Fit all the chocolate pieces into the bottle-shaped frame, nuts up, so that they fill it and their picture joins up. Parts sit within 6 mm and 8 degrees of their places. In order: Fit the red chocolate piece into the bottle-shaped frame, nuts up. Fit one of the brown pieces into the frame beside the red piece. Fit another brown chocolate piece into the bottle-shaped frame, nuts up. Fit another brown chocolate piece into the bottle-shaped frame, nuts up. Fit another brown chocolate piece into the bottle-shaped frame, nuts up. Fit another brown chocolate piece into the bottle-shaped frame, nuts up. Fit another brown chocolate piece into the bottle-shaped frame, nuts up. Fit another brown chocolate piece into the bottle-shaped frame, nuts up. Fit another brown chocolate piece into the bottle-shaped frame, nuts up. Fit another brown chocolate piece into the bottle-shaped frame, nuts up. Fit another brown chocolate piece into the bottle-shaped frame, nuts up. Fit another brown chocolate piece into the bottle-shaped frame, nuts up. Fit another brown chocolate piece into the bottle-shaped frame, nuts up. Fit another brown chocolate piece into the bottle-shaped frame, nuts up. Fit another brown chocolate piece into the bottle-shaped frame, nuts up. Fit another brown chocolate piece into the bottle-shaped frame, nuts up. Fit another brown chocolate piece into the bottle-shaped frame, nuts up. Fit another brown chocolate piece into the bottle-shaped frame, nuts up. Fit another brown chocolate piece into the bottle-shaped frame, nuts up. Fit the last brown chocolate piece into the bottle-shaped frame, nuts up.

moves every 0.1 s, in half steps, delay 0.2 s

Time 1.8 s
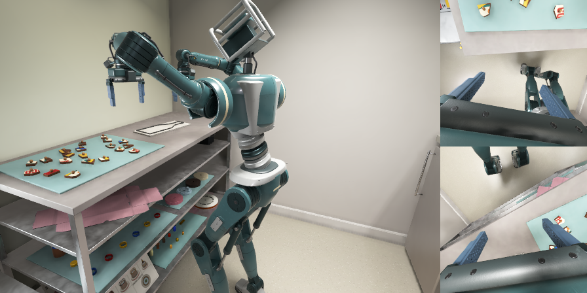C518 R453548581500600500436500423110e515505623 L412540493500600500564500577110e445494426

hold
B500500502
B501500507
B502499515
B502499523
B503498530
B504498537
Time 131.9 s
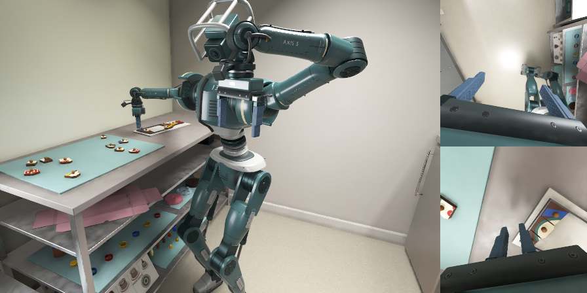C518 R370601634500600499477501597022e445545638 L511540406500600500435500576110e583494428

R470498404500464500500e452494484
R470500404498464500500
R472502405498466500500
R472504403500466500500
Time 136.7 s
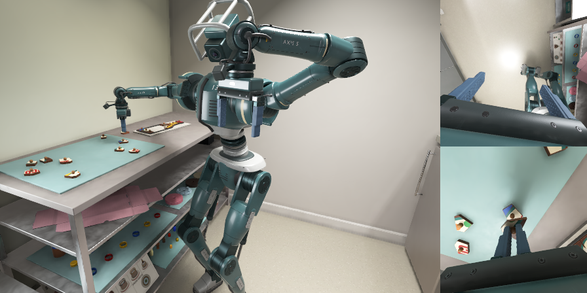C518 R364597602500600500480500598011e433544634 L511540406500600500435500576110e583494428

R520498543500538500500
R520498543502538500500e531516508
R520500543502538500500e531514508
R520500543500536500500e531510508
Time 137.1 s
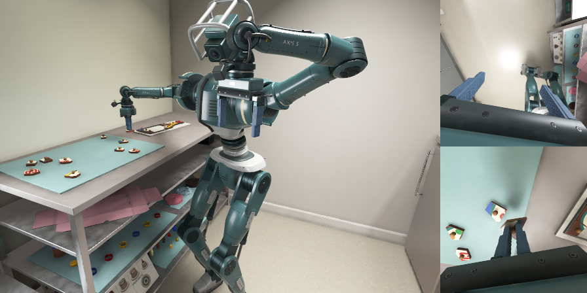C518 R368597611501600499508500600011e440546637 L512540406500600500435500576110e583493428

R520500543500536500500e529506508
R520500543500538500500e527510505
R520502543500538500500
R520502543500538500500
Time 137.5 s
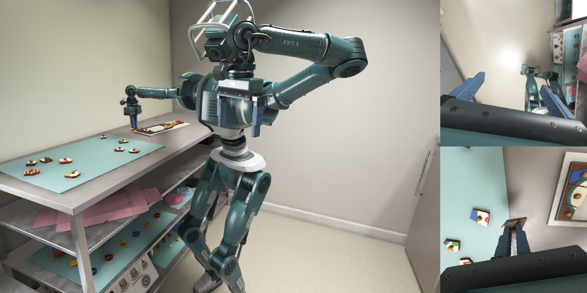C518 R373597620500600500535500594011e446548638 L511540406500600500435500576110e583494428

R520500543500538500500
R520500543500536500500
R520502543500536500500e524508503
R520504543502538500500e524512501
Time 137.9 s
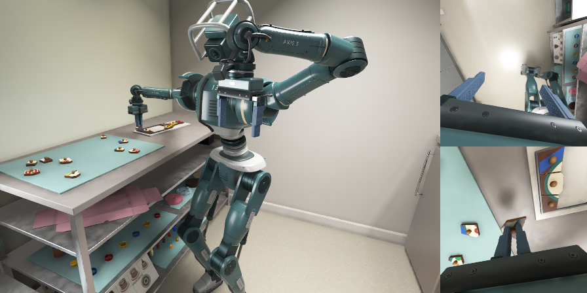C518 R377597629500600499560501580011e452549639 L511540406500600500435500576110e583494428

R520504541502538500500
R520504543500538500500
R520504543500538500500
R520504543500538500500
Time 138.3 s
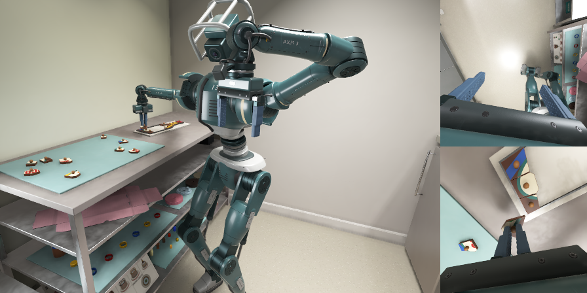C518 R382597638500600500580500560011e457550639 L511540406500600500435500576110e583493428

R520504543500536500500e516510499
R520504543500536500500
R520504543500538500500
R519504540500538500500
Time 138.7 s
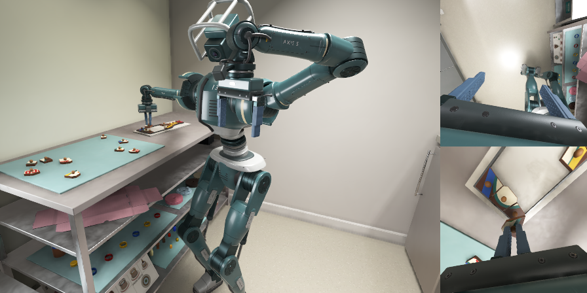C518 R386598647500600499593501536011e461552639 L511540406500600500435500576110e583494428

R517504536500532500500
R516504532500526500500
R510508522500518500500
R506516513500512500500e500510498
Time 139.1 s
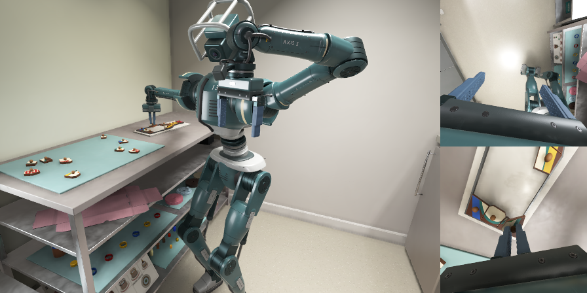C518 R390599656499600499599501511011e464552639 L511540406500600500435500576110e583494428

R501528504e501516496
R500534500e501516496
R500526500
R502512500
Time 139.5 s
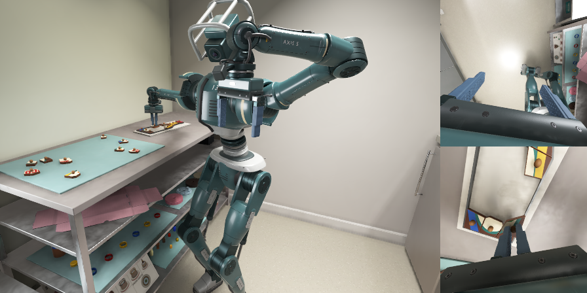C518 R391604658499600499600501503011e464554639 L511540406500600500435500576110e583494428

hold
R500500500
hold
hold
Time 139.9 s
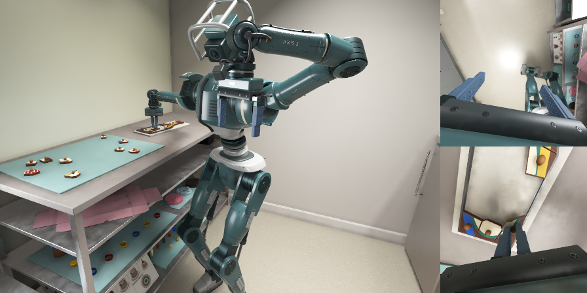C518 R391606658499600499600501504011e464555638 L511540406500600500435500576110e583494428

R500500500500508500500
R498502498500520500500
R498504498500522500500
R498506500
R500508500
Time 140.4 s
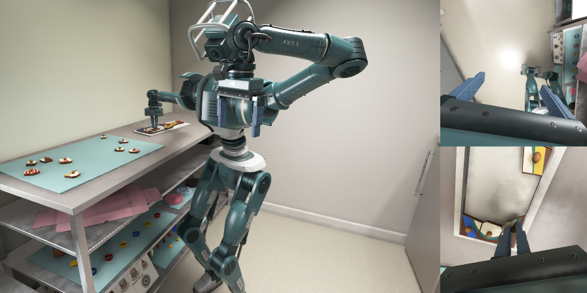C518 R391607658499600499600501493011e464555638 L511540406500600500435500576110e583494428

R500510500
R500510498
R501508496
R499506496
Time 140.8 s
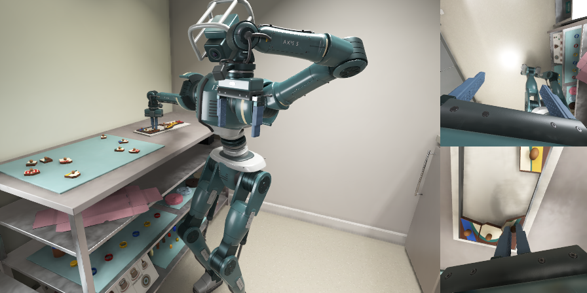C518 R391609658499600499600501492011e464556638 L511540406500600500435500576110e583494428

R498504498
hold
hold
R500502500500500500511
hold
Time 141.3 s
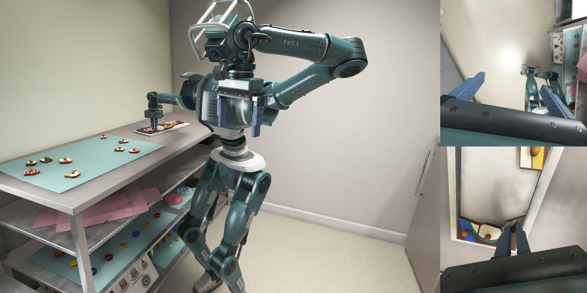C518 R391609657499600499600501492011e464556638 L511540406500600500435500576110e583494428

hold
hold
R500494500
R500484500
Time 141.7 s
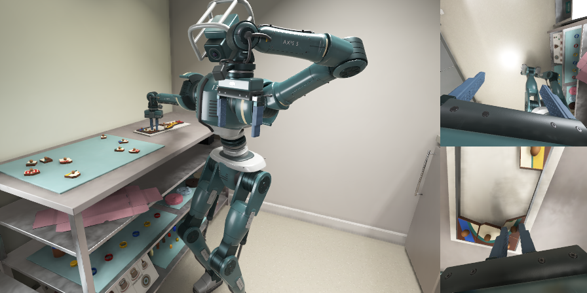C518 R391610657499600499600501492022e464556638 L511540406500600500435500576110e583494428

R499476496e500498500
R498472489
R494474470500496500500
R488482447500492500500e497482505
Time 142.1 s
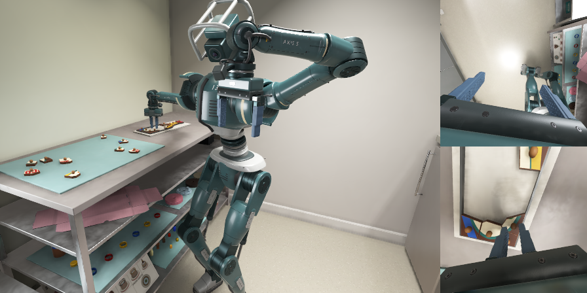C518 R391605656499600499600501492022e464555638 L511540406500600500435500576110e583493428

R483490423500490500500e493476507
R480494404500488498500e485486503
R476494393500486500500e476498499
R475494391500486500500e468502498
